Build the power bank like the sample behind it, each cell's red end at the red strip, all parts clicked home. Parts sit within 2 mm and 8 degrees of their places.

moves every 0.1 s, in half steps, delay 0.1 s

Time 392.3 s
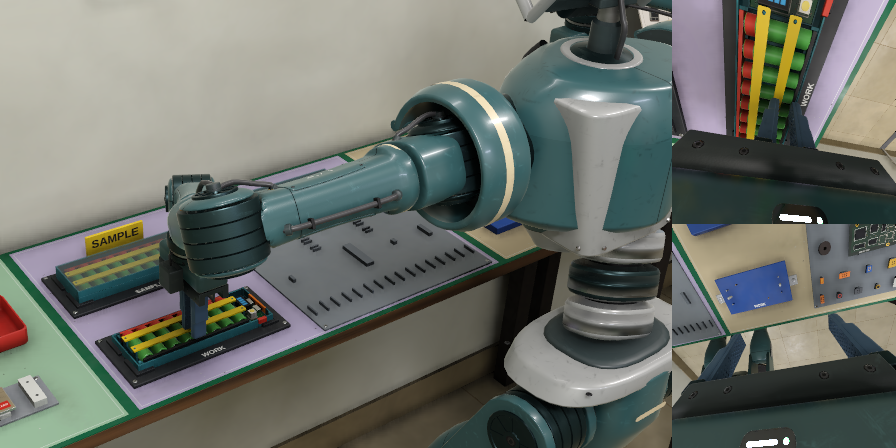C531 R609679662500600498582501558110e681638654 L459725550500600500559500419015e475642482

L512464535500500500540
L522468561500500500540
L527476583500500500540
L534480602500500500540e455524587
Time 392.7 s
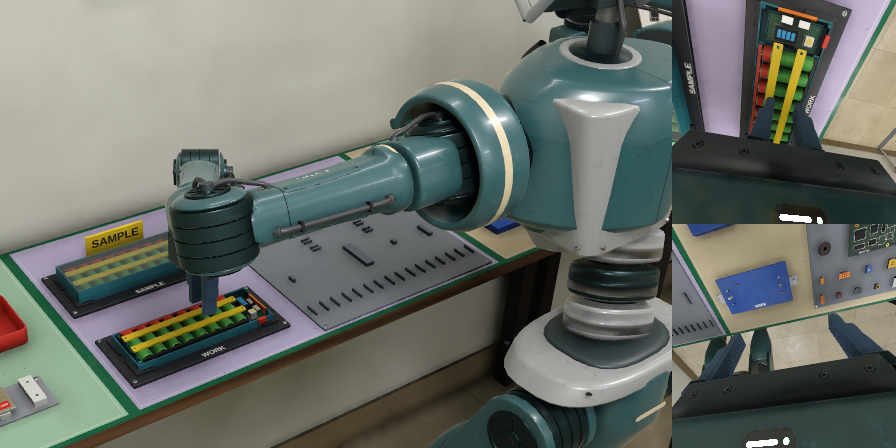C531 R609679662499600499582501558110e681638654 L462719559500600500559500419030e472643486

L538484613500500500540e455520600
L540488618500500500540
L540492618500500500540
L540492621500502500535
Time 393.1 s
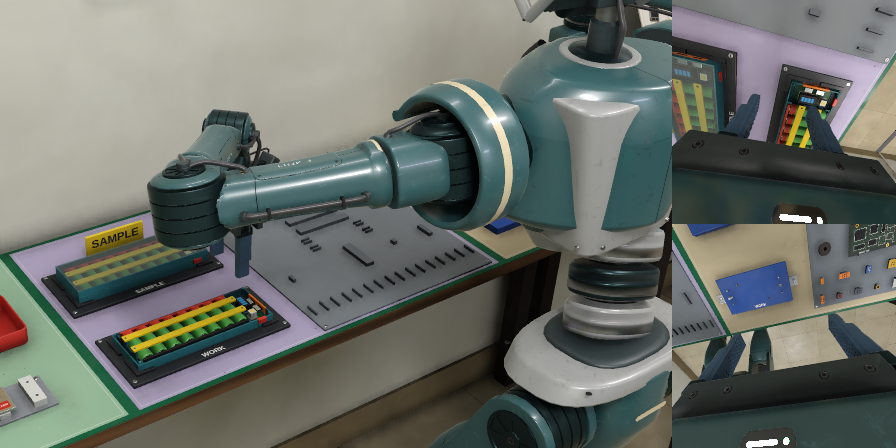C531 R609679662500600499582501558110e681638654 L471716586500600499559499419071e462649512

L540494621
L542498622
L540498621
L540500621
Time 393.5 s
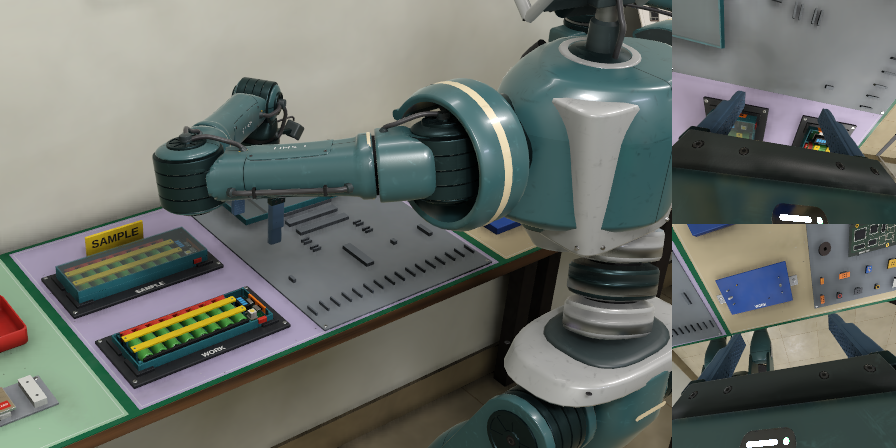C531 R609679662500600499582501558110e681638654 L479715608500600499558499419097e461652532

L540500621
L541502619
L540504618
L541508619
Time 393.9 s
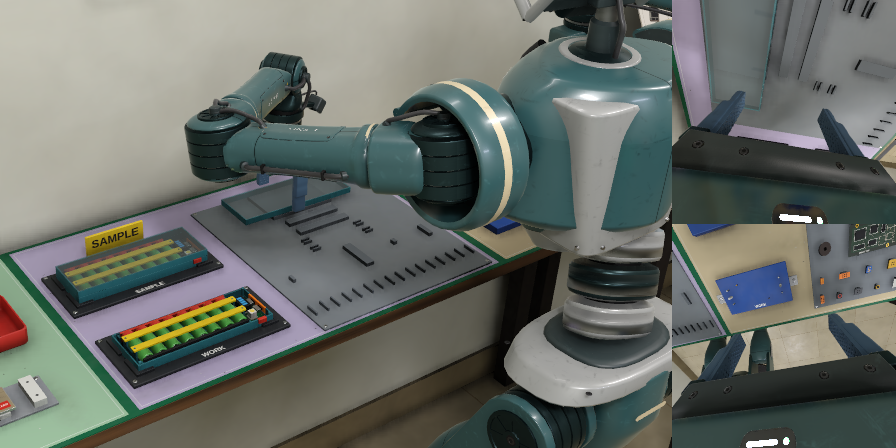C531 R609679662500600499582501558110e681638654 L489715637500600498558499419097e471655564

L540510618
L530512596
L522512570
L514514546
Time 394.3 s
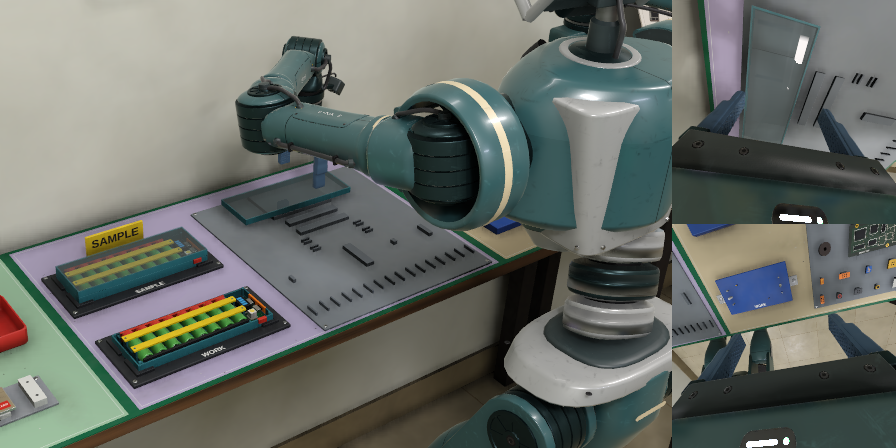C531 R609679662500600499582501558110e681638654 L495717656500600498558498419097e482655580

L507514528
L501512512
L500504504
hold
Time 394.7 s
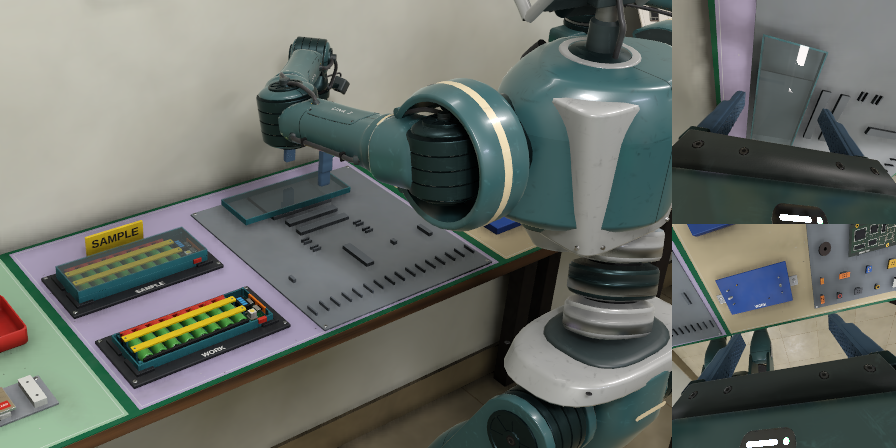C531 R609679662499600499582501558110e681638654 L497719661500600499558499419097e489656587

hold
L495510497
L492522494
L492530494
L494532495
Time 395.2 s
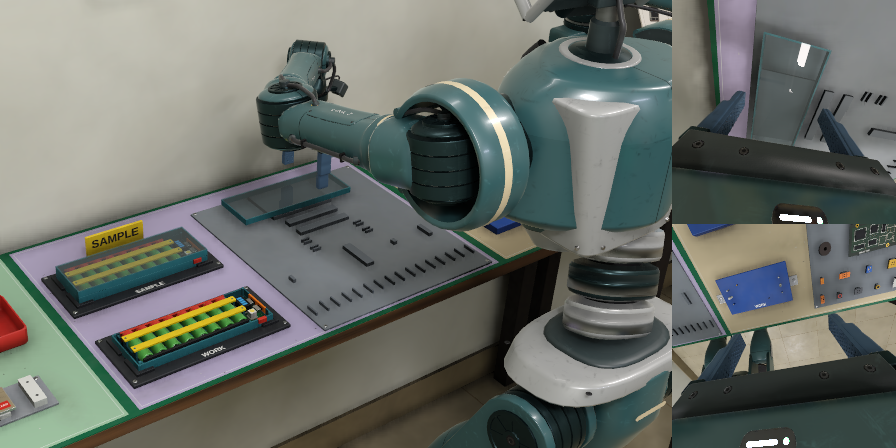C531 R609679662499600498582501558110e681638654 L496722660500600499558499419097e489658586

L497532496
L498530499
L500520500
hold
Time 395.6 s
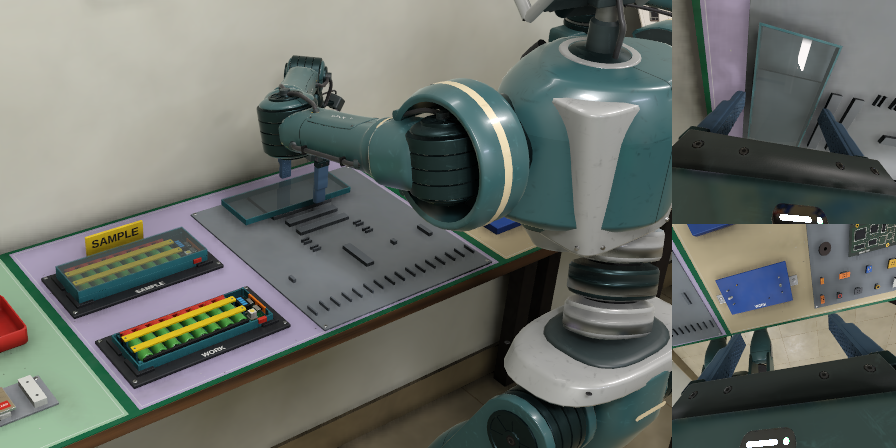C531 R609679662499600498582501558110e681638654 L495728660500600499558499419097e490661586

hold
L500498500500500500493
hold
L500500500500502500493
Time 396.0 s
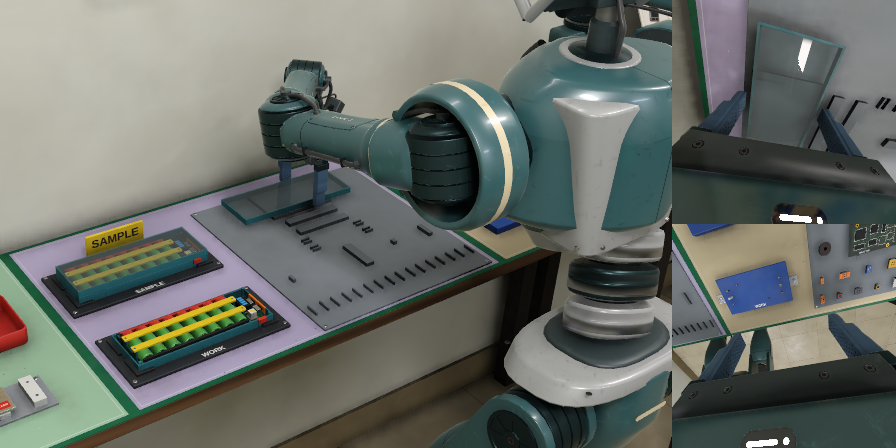C531 R609679662499600498582501558110e681638654 L495729660500600499558499419090e490661586

hold
L500500500500500500493
hold
hold
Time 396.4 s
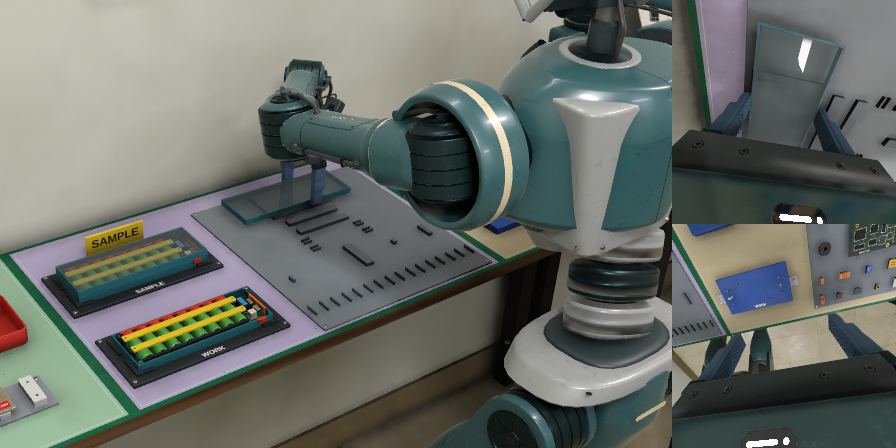C531 R609679662499600498582501558110e681638654 L495729660500600499558499418082e490661586

hold
L500484500500500500493
L499468497500500500504
L494462484
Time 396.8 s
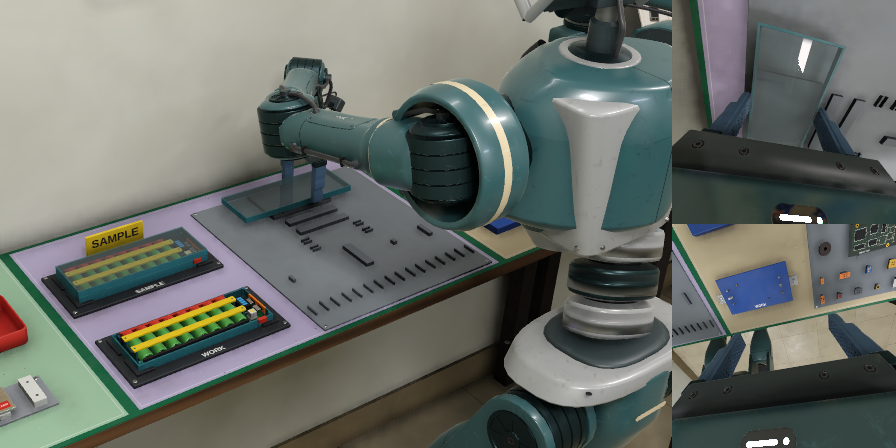C531 R609679662499600498582501558110e681638654 L495725660500600499558500418081e489659585

L488468464
L481472438
L475478417
L468484399
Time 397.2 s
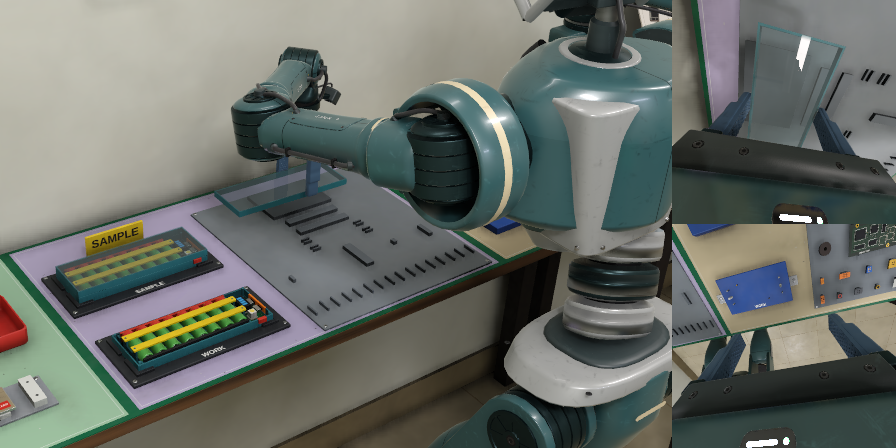C531 R609679662499600498582501558110e681638654 L492719648500600500558500418082e477657574

L463486385
L464490379
L463494377
L464498379
